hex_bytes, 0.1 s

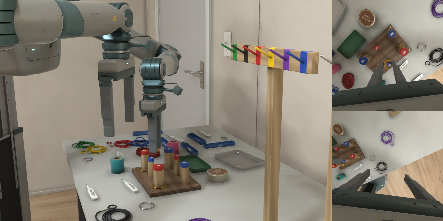R -121 257 1007, 0 100 0, -27 0 -96, 128. L -45 417 1316, 0 100 0, -27 0 -96, 32. Base. Camera 1317, 0 22 98, 100 2 0

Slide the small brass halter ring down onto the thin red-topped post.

8008008008008008000008AA7A2834800800800CC0800800800
